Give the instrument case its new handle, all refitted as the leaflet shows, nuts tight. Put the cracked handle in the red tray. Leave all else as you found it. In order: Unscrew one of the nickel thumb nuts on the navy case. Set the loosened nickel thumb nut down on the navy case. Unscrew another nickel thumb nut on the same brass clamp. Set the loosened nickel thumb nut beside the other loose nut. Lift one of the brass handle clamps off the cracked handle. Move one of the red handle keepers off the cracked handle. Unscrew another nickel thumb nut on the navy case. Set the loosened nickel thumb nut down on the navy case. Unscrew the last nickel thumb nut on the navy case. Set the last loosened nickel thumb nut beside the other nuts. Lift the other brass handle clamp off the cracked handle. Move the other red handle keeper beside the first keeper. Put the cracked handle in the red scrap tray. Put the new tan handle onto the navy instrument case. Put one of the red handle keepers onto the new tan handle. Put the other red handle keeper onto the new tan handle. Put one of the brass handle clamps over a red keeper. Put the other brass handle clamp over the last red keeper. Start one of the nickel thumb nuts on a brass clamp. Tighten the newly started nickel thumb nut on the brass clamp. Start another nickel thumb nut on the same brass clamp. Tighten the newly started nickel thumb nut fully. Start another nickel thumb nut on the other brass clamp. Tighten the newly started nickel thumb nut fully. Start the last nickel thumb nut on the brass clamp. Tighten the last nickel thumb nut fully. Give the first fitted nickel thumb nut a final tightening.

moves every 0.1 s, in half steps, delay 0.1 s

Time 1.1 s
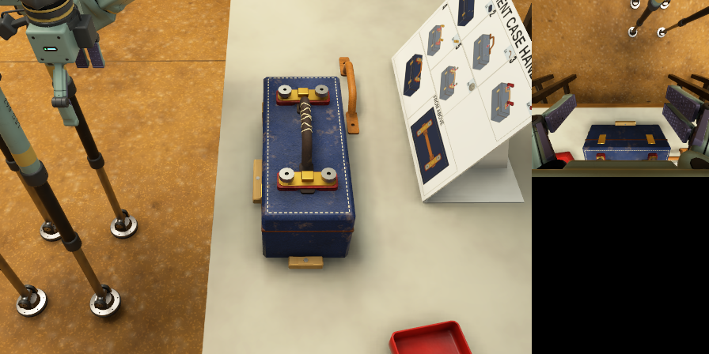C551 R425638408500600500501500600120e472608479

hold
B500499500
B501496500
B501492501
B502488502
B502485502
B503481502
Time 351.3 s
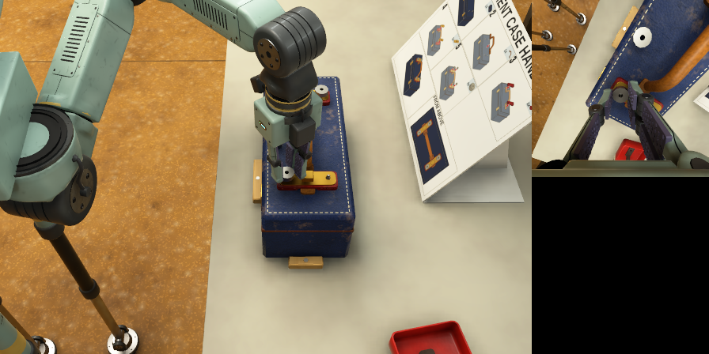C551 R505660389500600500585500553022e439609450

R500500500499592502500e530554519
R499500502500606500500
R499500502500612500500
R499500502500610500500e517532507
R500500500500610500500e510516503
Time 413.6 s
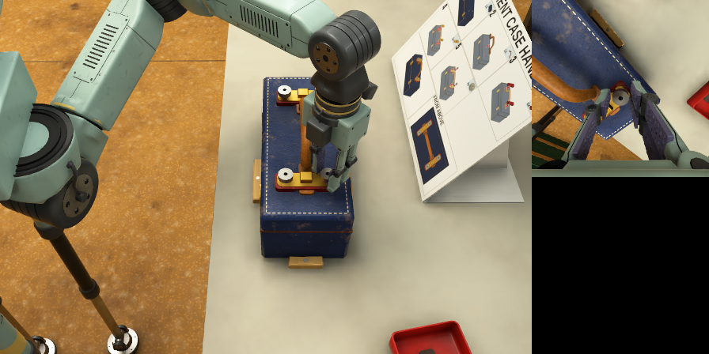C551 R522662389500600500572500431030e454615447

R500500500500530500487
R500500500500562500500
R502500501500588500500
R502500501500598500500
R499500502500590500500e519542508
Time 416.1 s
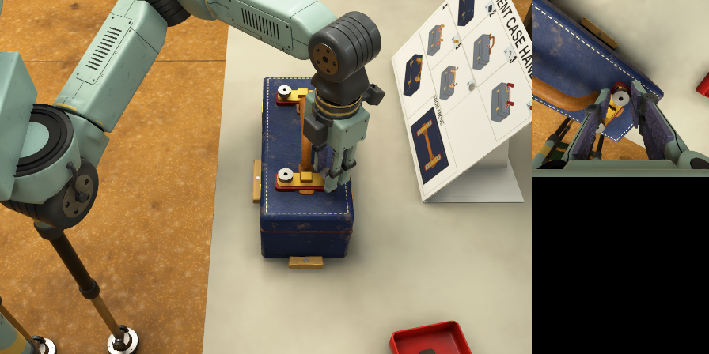C551 R522662389500600501563500422030e455617447

R500500500500544500500e510526507
R500500500500584500500
R502500501500602500500
R502500501500592500500
R501500502500570500507
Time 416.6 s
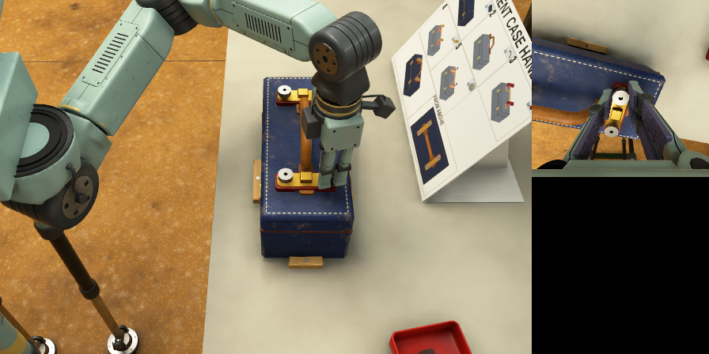C551 R522662388500600500513500401023e458622448

R501500502500514500500
R499500502500458500500
R498500499500418500500
R498500499500400500500
R500500500498406499500
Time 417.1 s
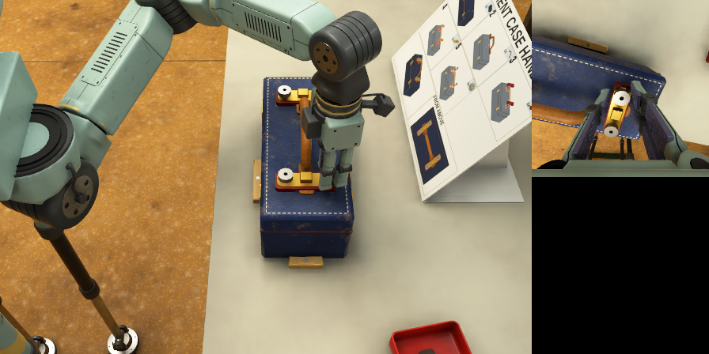C551 R522662389500600500534500406030e457621448

R500500500498428499487
R500500500500484500500
R500500500500544500500e513524506
R500500500500584500500
R500500500500600500500
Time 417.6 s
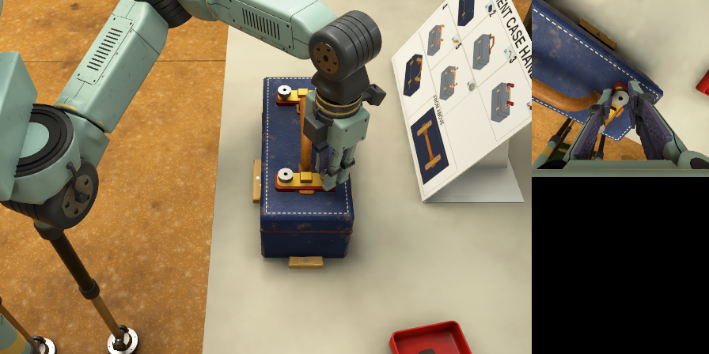C551 R522662389500600500548500412023e456618448

R500500500500592500500
R499500502500570500507
R499500502500514500500
R499500502500458500500
R500500500500416500500
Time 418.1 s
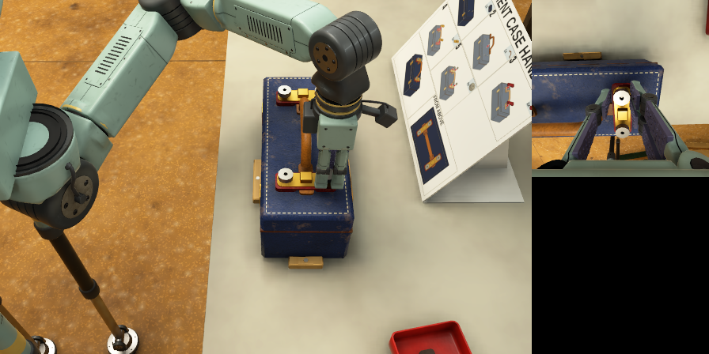C551 R522662389500600500500500400030e459625449

R500500500500400500500
R500500500500408500500
R500500500500428500488e487476494
R500500500500484500500
R500500500500542500500
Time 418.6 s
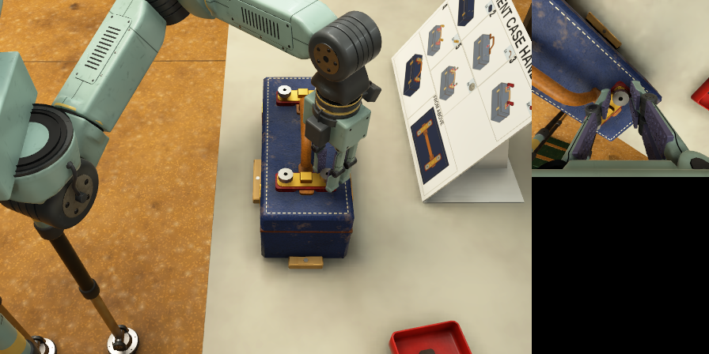C551 R522662389500600500567500426027e455616447

R500500500500582500500
R500500500500600500500
R499500502500594500494
R499498502500572500510
R499498502500514500507
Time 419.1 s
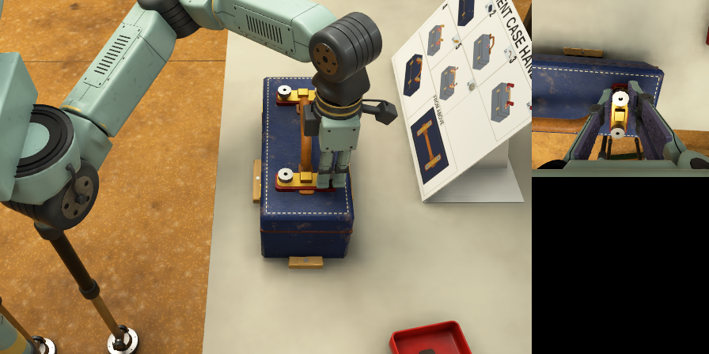C551 R522662388500600500499500400022e458624449

R499500502500456500500
R499500502500418500500
R498500499500402500500e485468495
R498500499500408500500
R500500500500428500488
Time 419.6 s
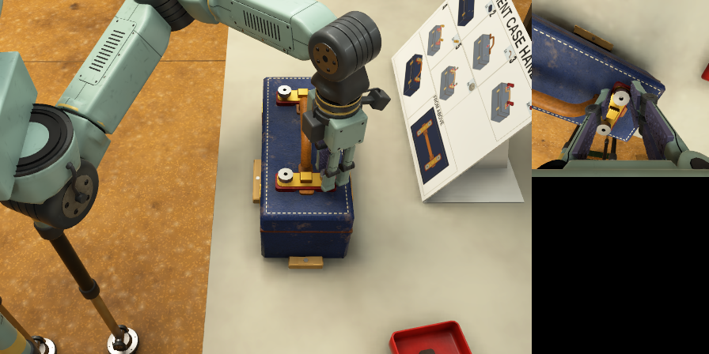C551 R522662389500600500550500413030e456620448

R500500500500484500500
R500500500498542499500
R500500500500584500500
R500500500500600500500
R499500502500596500494
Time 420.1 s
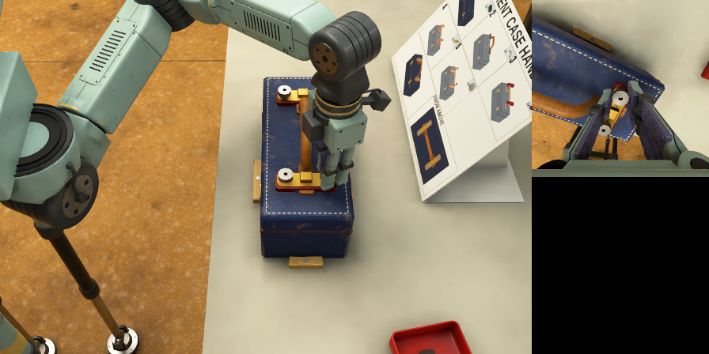C551 R522662388500600500531500405023e457620448

R499500502500570500510
R499500502500514500507
R499500502500458500500
R500500500500418500500
R500500500500400500500e485466493
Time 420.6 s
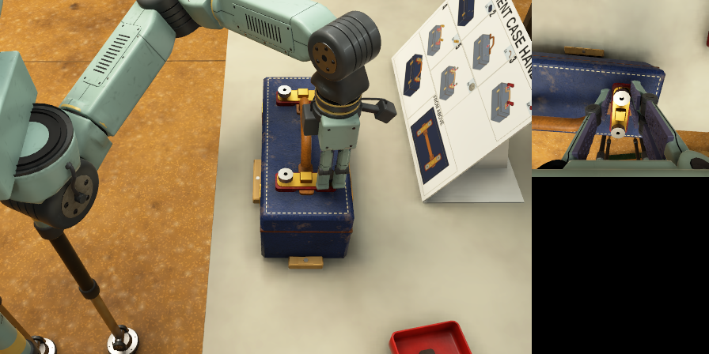C551 R522662389500600500515500401030e458624449

R500500500500406500500
R500498500500424500500
R498500499500456500500
hold
R500500500500498500500
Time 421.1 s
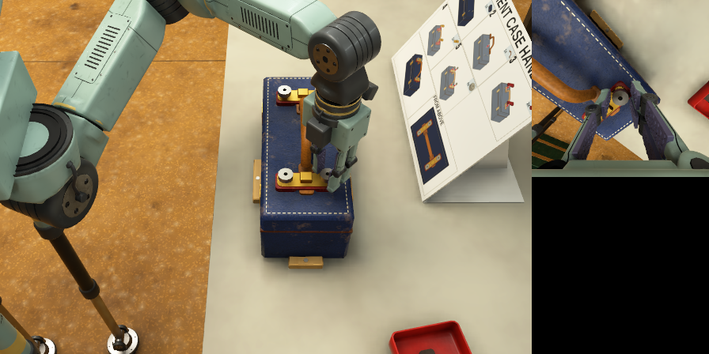C551 R522662389500600500572500430030e455616447

hold
R500500500500504500488
R500500500500530500500
R500500500500560500500
R500500500500586500500
R500500500500598500500
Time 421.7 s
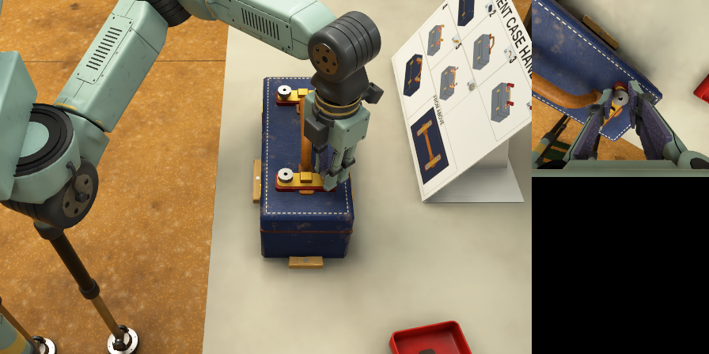C551 R522662389500600500555500416023e456618448

R499500502499592502494
R499500502499572502510
R499500502500514500507
R499500502500456500500e494490500
R500500500500418500500
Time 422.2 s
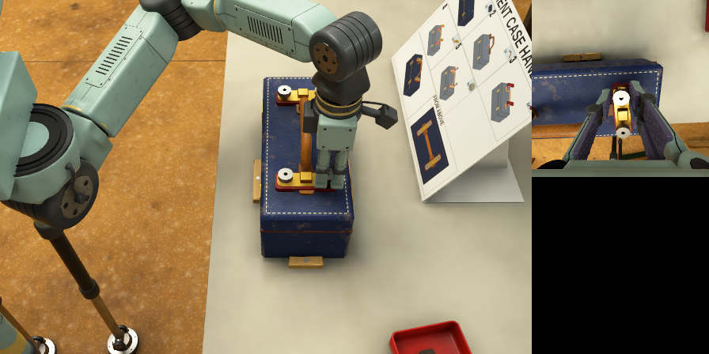C551 R522662389500600500496500400030e459625449

R500500500500400500500
R498500499500406500500
R500498500500430500488
R500500500500486500500
R500500500500544500500
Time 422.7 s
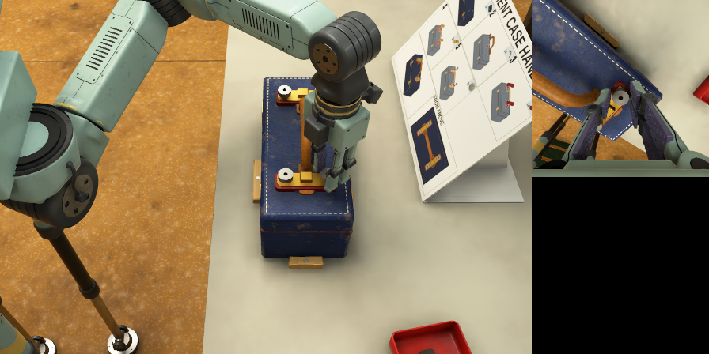C551 R522662389500600500566500425026e455617447

R500500500500584500500
R500500500500602500500
R499500502500592500500
R499500502500570500510
R499500502500516500507e503514503
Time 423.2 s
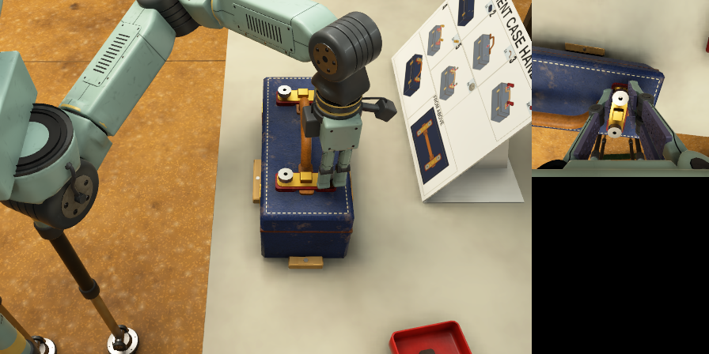C551 R522662388500600500506500400022e459624449

R499500502500458500500
R500500500500416500500
R500500500500400500500
R498500499498408499500
R500500500498428499480
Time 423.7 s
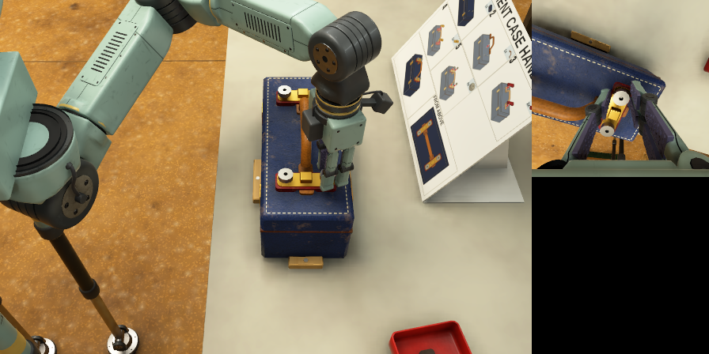C551 R522662389500600501542500409030e457620448

R500500500500486500500
R500500500500544500500
R500500500500584500500
R500500500500600500500
R499500502500594500500
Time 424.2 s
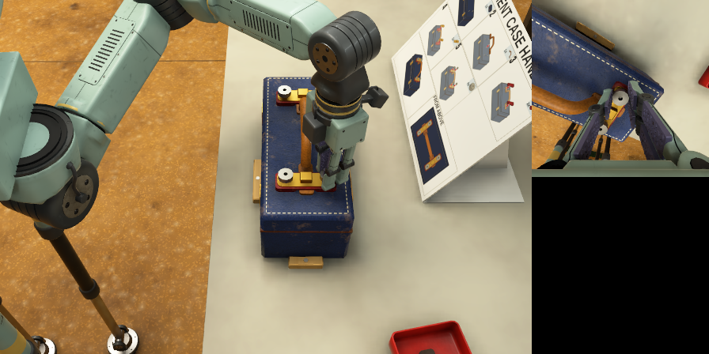C551 R522662388500600500540500408023e457620448

R499500502500572500510
R499500502500514500508e498494499
R499500502500458500500
R498498499500416500500
R498500499500398500500
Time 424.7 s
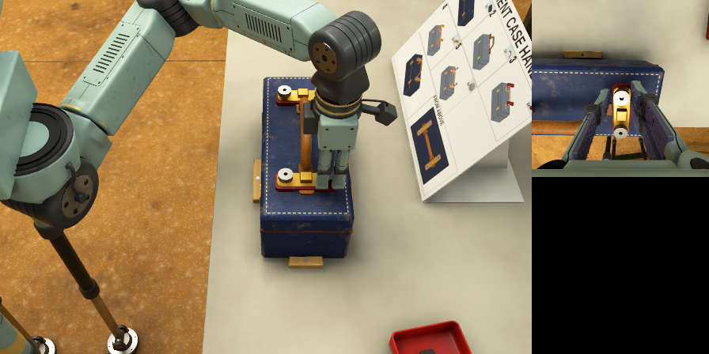C551 R522662389500600500507500400030e458622449

R500500500500408500500e485470493
R500500500500430500480e500502500
R502500501500486500500
R502500501500542500500e517534507
R500500500500584500500
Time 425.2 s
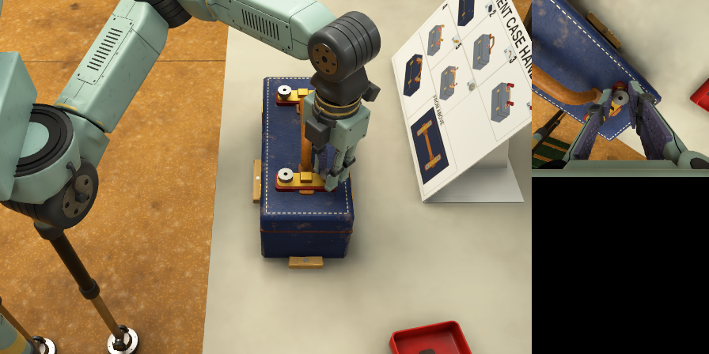C551 R522662389500600500565500424023e456619448

R500500500500600500500
R499500502500592500500e508518502
R499500502500570500510e496496501
R499500502500514500508
R499500504500458500500
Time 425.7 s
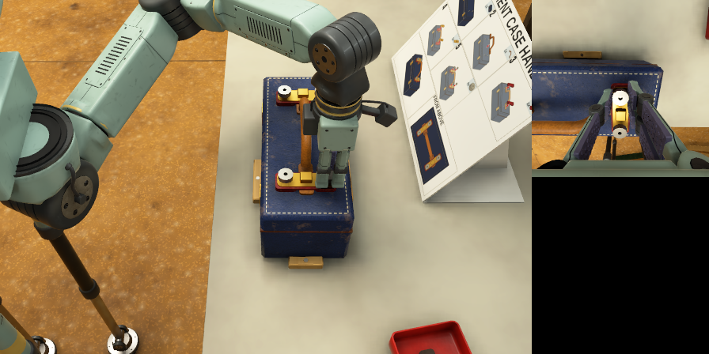C551 R522662388500600500495500400023e459625449

R499500502500418500500
R500500500500400500500
R500500500500406500500
R498500499500430500480e498498499
R500498500498486499500
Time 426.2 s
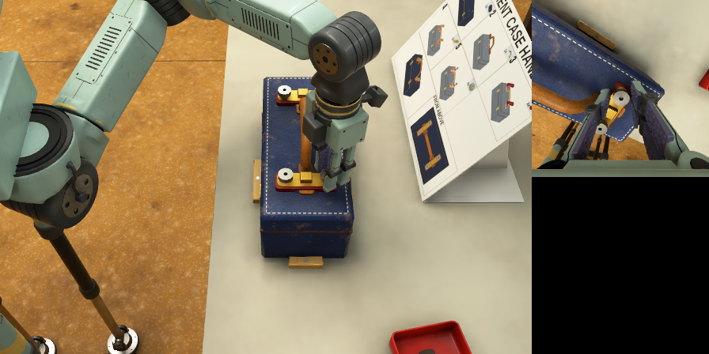C551 R522662389500600501557500418030e455616447

R501500498498544499500
R500500500500582500500e519536506
R500500500502600501500
R501500502500596500500e511522503
R504500501500572500510e500498500
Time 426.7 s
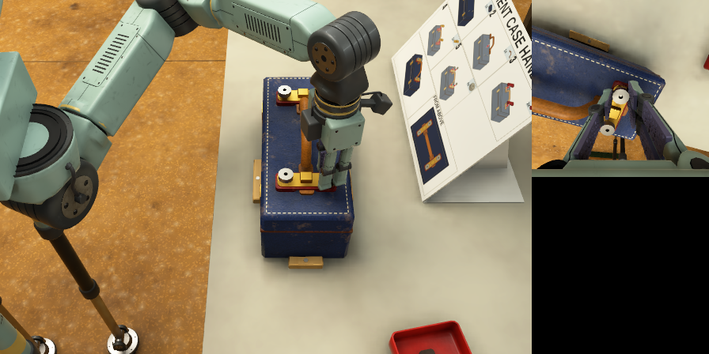C551 R521662388500600500523500403023e458624449

R501500502500516500507
R501500502500458500500
R500500500500418500500
R501500498500400500500
R498500499501406498500e487478496
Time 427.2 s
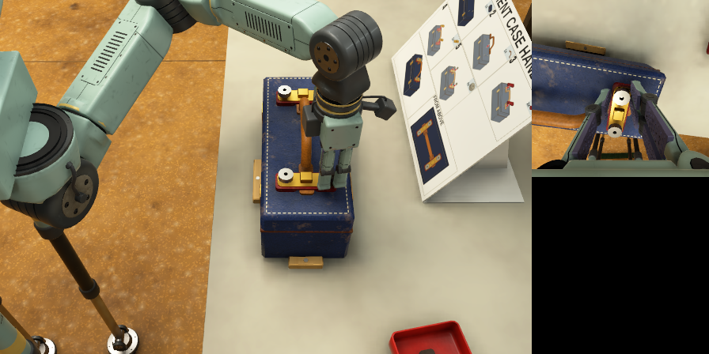C551 R522662389500600500525500403030e457620448

R499500502500428500480e498502501
R500500500500484500500
R500500500500538500500
R500500500500574500500
R499500502500588500500
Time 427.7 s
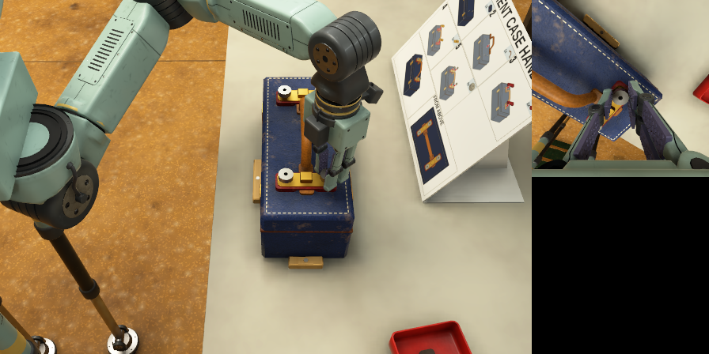C551 R522662388500600500557500418023e456619448

R499500502500586500500
R499500502500570500500
R501500502500542500500e502504501
hold
R501500502
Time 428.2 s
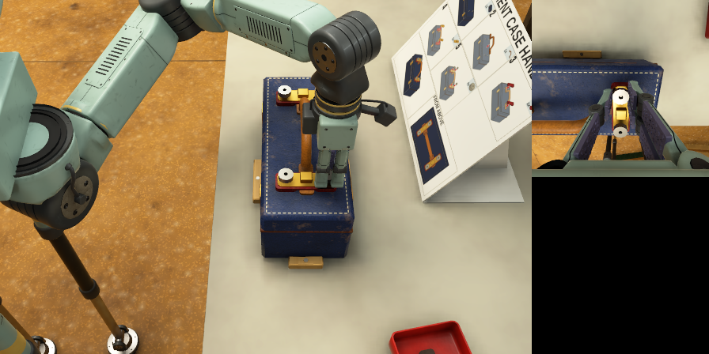C551 R522662388500600500497500400022e459625449

hold
R501500502500496500510
R501500502500474500508
R501500502502446501500
R500500500502422501500
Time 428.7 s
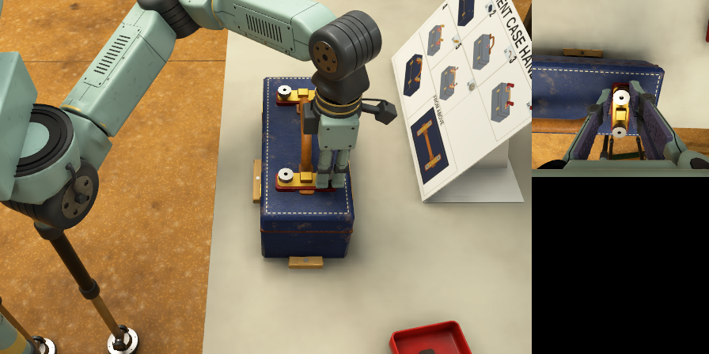C551 R522662389500600500509500400029e458624449

R499500498500412500500
R500500500501416498500
R499500502500436500480
R500500500500486500500
R500500500500540500500
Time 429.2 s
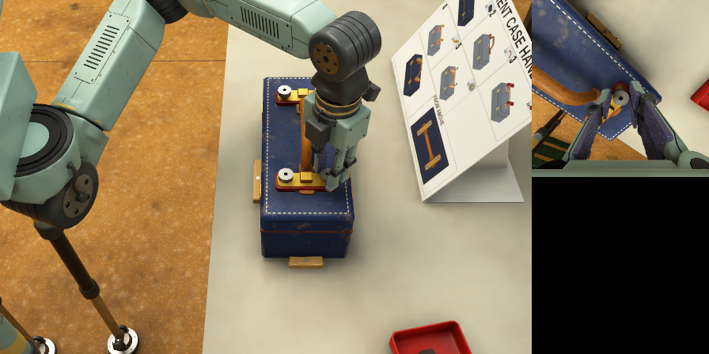C551 R522662389500600500568500427024e454615447

R500500500500576500500
R500500500500590500500
R499500502500586500500
R499500502500570500500
R503500503500538500500
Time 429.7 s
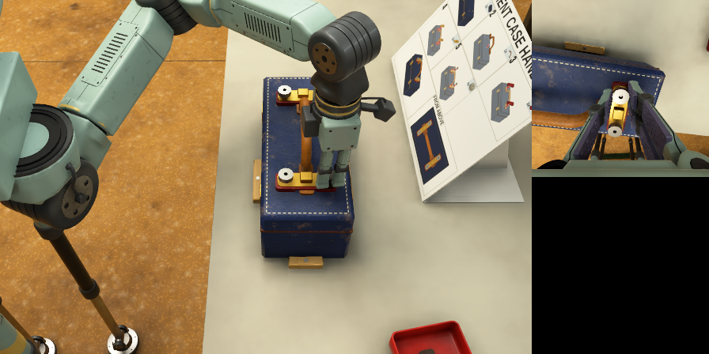C551 R522662388500600500507500400023e458622448

R501500502500514500500
R501500502
hold
R500500500
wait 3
R501500502500474500510
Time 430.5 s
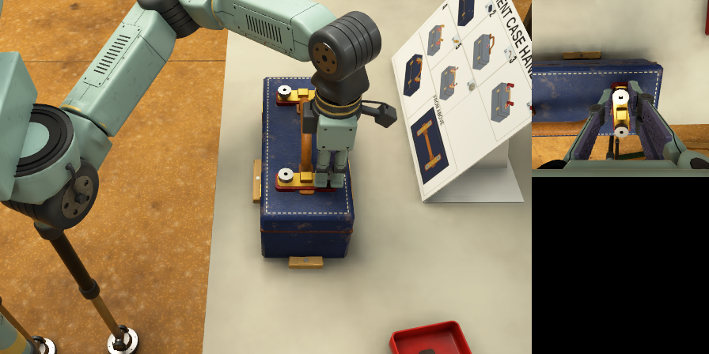C551 R522662388500600500496500400022e458624449

R501500502500446500508
R501500502500422500500
R500500500500410500500
R500500500500418500500e487472494
R500500500500438500480e502504501
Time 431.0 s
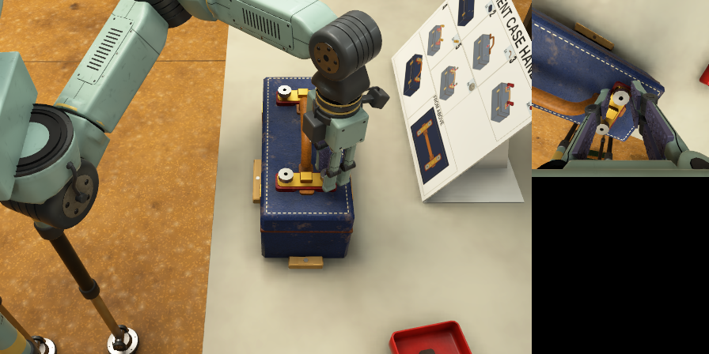C551 R522662389500600500553500415030e455618448

R500500500500488500500e513526506
R500500500500538500500
R500500500500574500500
R500500500500590500500
R499500502500584500500
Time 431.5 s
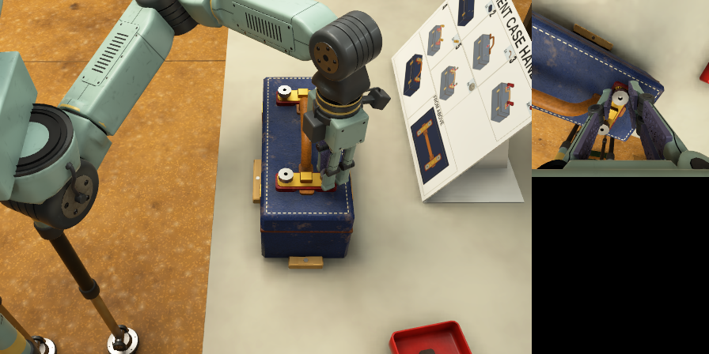C551 R522662388500600500537500407024e458622449

R499500502500570500500e500502500
R501500502501540498500
hold
hold
R500500500500500500500
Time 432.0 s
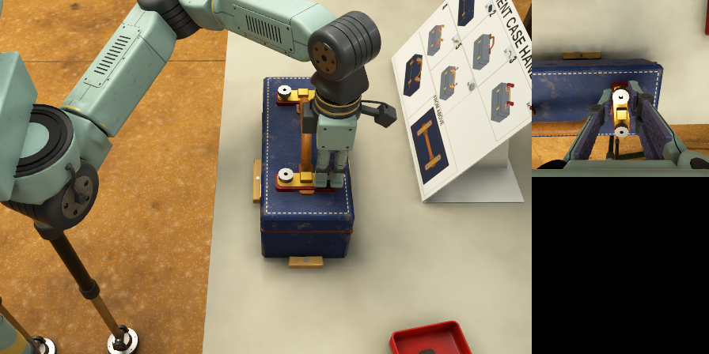C551 R522662388500600500496500400022e458624449

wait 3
R501500502500474500510
R501500502500446500508
R501500502500422500500
R500500500500412500500
R500500500500414500500
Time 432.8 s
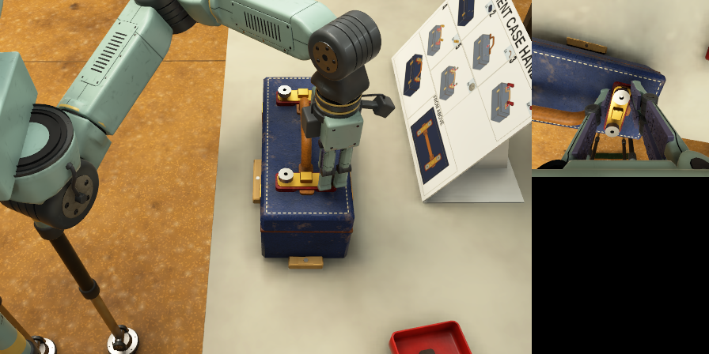C551 R522662389500600500530500404030e457621448

R500500500500436500480e495488496
R500500500500486500500
R500500500500538500500
R500500500500574500500e519536508
R502500501500592500500
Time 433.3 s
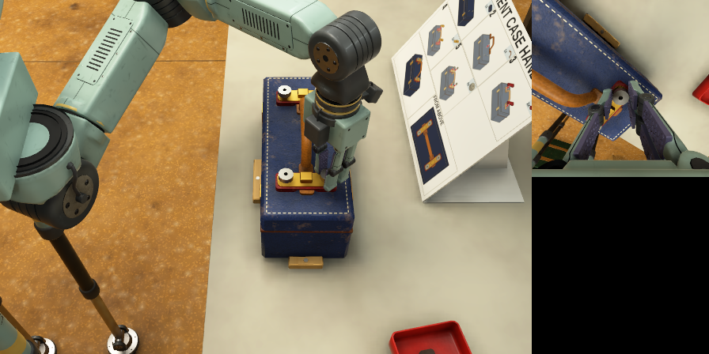C551 R522662388500600500558500419023e456618448

R499500502500586500500
R499500502500568500500
R499500502500538500500
R501500502501514498500
hold
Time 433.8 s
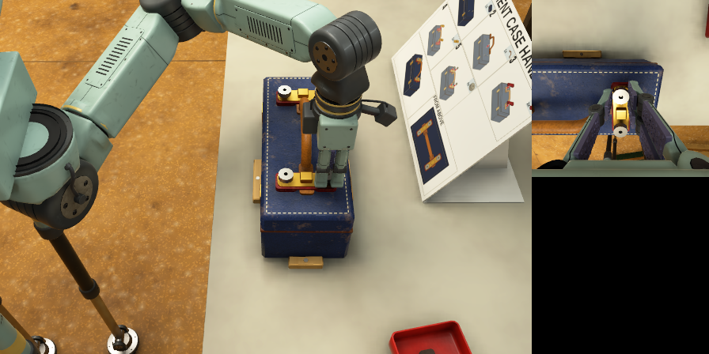C551 R522662388500600500498500400022e459626449

hold
R500500500500500500500
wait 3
R500500500500500500511
hold
hold
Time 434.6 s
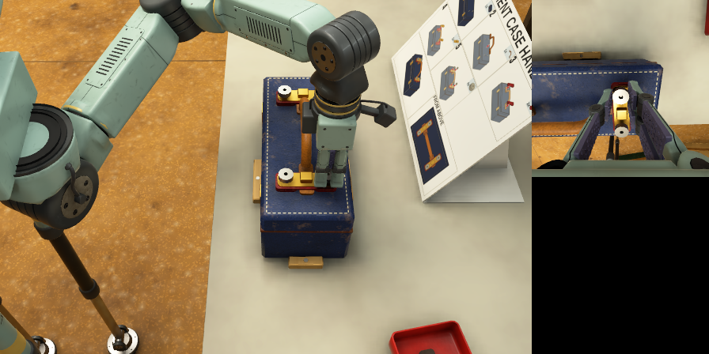C551 R522662388500600500496500400022e459626449

hold
hold
R502494501
R501486502
R496472501500498500500
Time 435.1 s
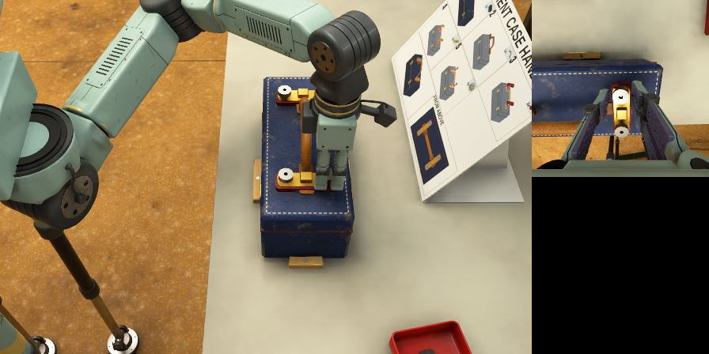C551 R522662388500600500496500400033e459626449

R487458500500496500500
R468458501500492500500
R449472501502486501500
R437490500502484501500
R435504501500484500500
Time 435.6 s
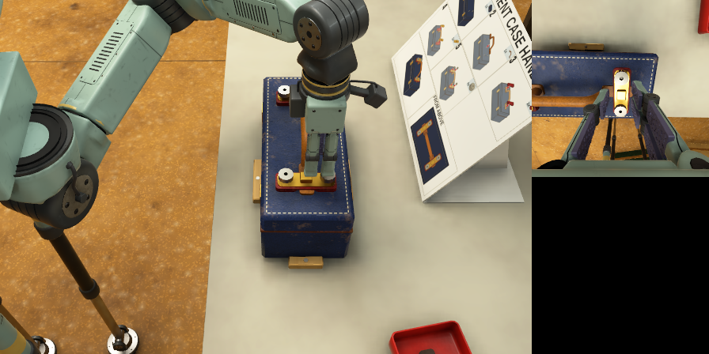C551 R515653389500600500502500400033e455621450

R451514502499486502500
R473518500
R490516499
hold
hold
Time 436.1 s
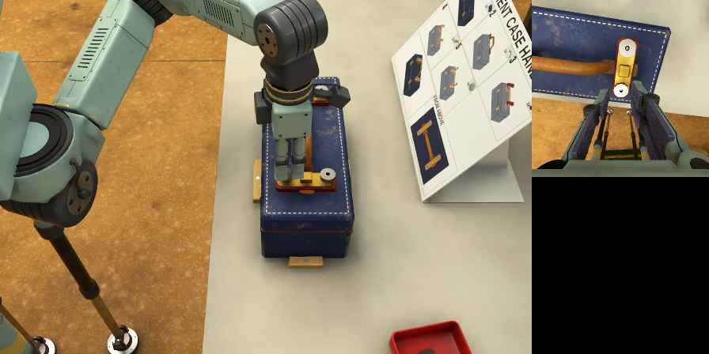C551 R505656389500600500512500401033e447621453

hold
R498508499500498500500
R498516499
R498522499
R501526498
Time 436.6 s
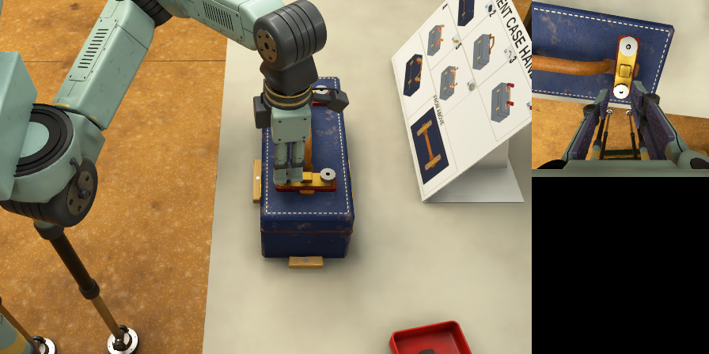C551 R504658389500600500513500401033e447622454

R501520498
R500514500
hold
hold
R500500500500500500477
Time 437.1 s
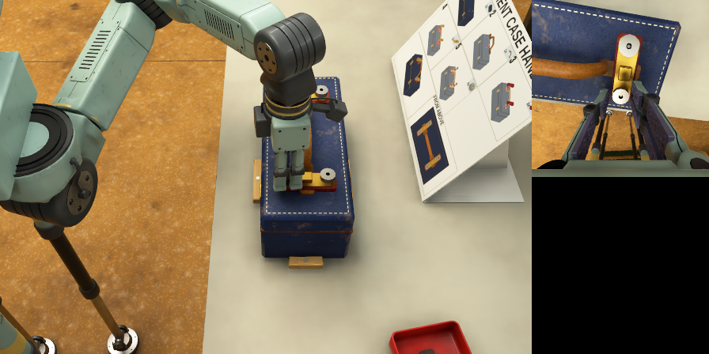C551 R504662389500600500513500401033e447624454

hold
hold
hold
hold
hold
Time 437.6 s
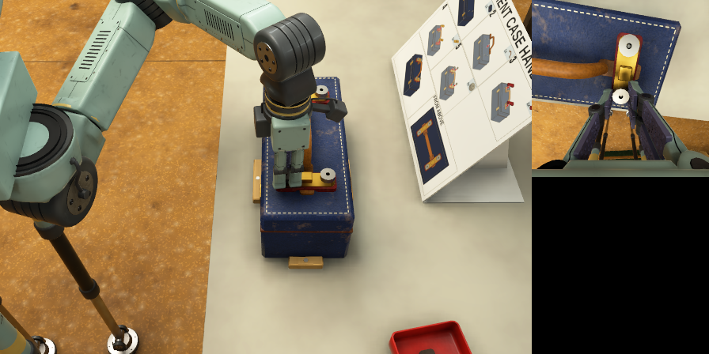C551 R504662389500600500512500401023e447624454

hold
hold
R500498500500504500500
R500498500500526500500
R500498500500554500500e499502502
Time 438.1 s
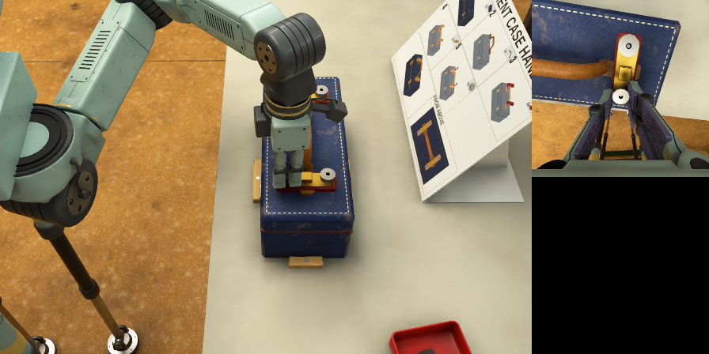C551 R504662389500600500510500400022e447624454

R500498500500578500500e500500500
R500498500500590500500e498496499
R498500501500586500500
R499500502500572500500e504508501
R500500500500542500500
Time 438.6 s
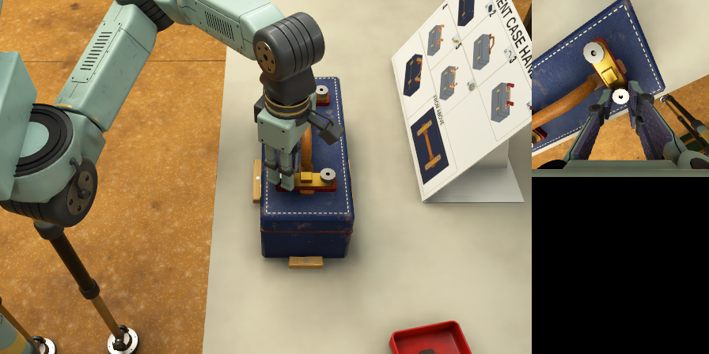C551 R504662389501600500444500417023e448625455

hold
hold
R500500500499502502511
hold
hold
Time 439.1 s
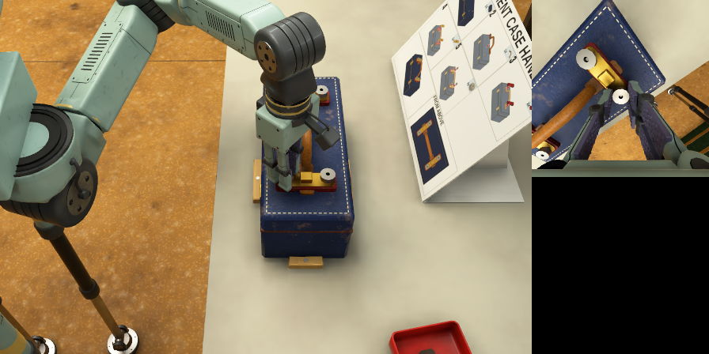C551 R505662389500600500434500424025e448626455

hold
R500498500
R500492500
R500482500
R500464508500496500500
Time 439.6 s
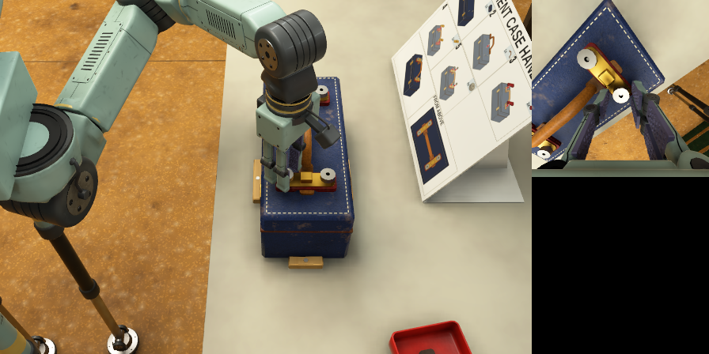C551 R505661389500600500434499425033e448625455

R501450519501490498500
R500450542501480498500
R500462563500470500500
R500478584499460502500
R501492594500454500500
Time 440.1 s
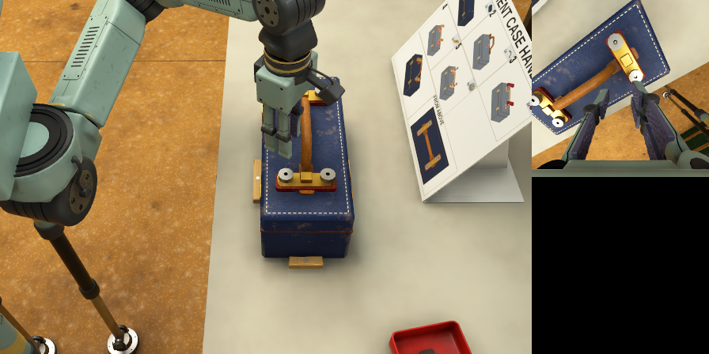C551 R505650399500600499448500414033e442621455

R501500601502452501500
R501502601502452501500
R502502599502452501500
R502504597500454500500
R502510584500460500500
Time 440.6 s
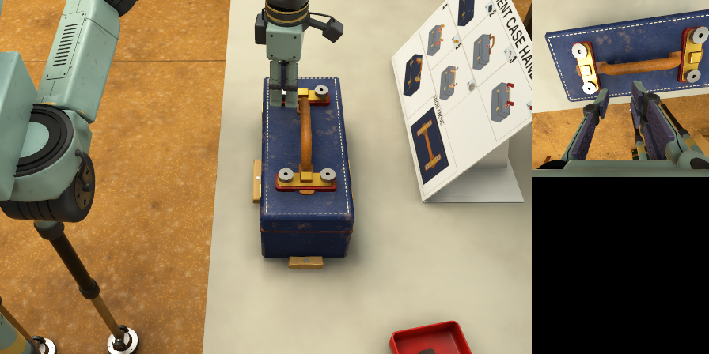C551 R505650426500600500490500400033e428621459

R501522571502466501500
R502528542502478499500
R501528519502490499500
R501516504
R500506500
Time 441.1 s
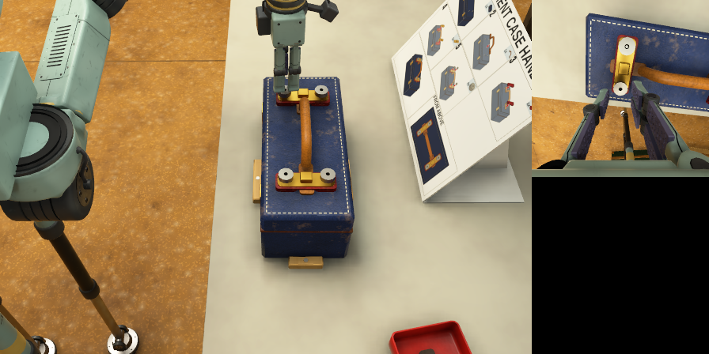C551 R505656439500600500512500401033e422623461

hold
hold
R500508500
R502516501
R501524502
R500524500
